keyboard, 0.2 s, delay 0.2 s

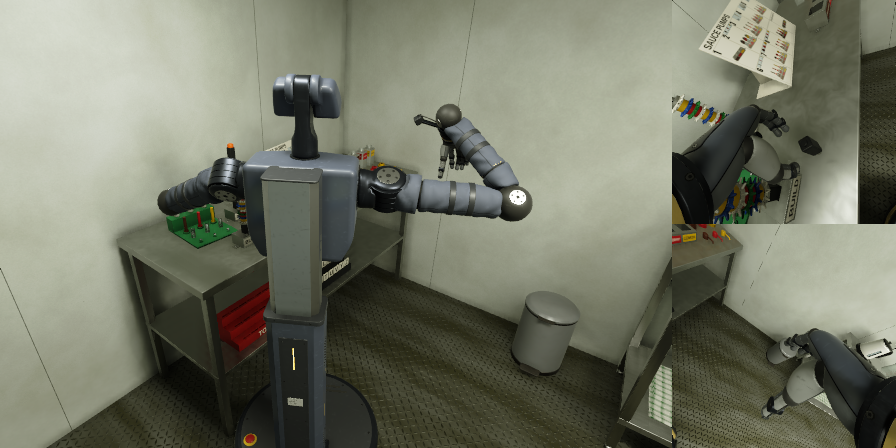R 381 434 1249, 0 100 0, 59 0 81, 96, tips 15 -12 123, 21 106 124, 4 106 125, -13 107 122, -28 104 102. L -251 686 1446, 0 100 0, 0 0 -100, 52, tips 15 -13 124, 24 -80 125, 6 -80 125, -10 -41 66, -21 -39 59. Base. Camera 1613, 1 46 89, 100 -2 0

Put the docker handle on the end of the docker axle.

L> d10 f22 w5 x13 thumb 0 -7 -1 index 0 4 0 middle 0 5 0
